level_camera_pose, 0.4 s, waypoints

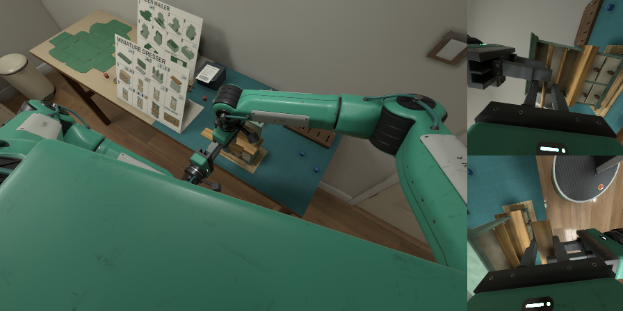R -12 625 370, 0 100 1, -56 1 -83, 34. L -46 634 381, 55 0 83, 1 100 -1, 28. Base. Camera 852, 0 89 46, 100 0 0
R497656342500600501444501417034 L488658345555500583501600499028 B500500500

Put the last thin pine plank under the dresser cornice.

R497656343500600501444501417024 L488658345555500583501600499000
